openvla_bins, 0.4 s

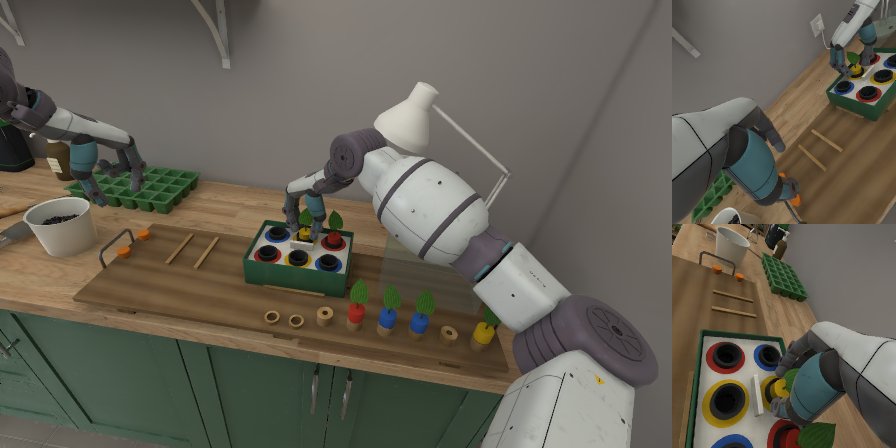R -73 9 775, -7 83 56, -73 -42 53, 32, tips 21 31 153, 34 82 154, 9 84 155. L -426 -66 634, -8 82 56, -47 47 -75, 28, tips 22 -25 153, 22 -91 155, 9 -54 93. Base. Camera 1488, 8 -82 -56

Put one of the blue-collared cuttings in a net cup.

128 121 123 128 128 128 84 128 127 128 128 130 128 128 129 128 128 128 128 128 128 128 60 128 128 128 128 128 128 128 128 128 128 128 128
